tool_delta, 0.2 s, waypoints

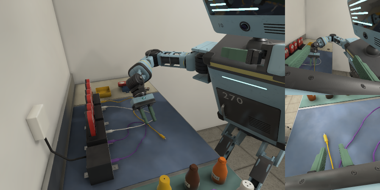R 15 463 671, 32 69 -65, -89 -1 -45, 33. L 236 90 388, -28 7 96, 96 4 28, 110. Base. Camera 527, -2 44 90, 100 5 0

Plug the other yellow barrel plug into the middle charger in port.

R511494512507500493500 L500500500 B500500500
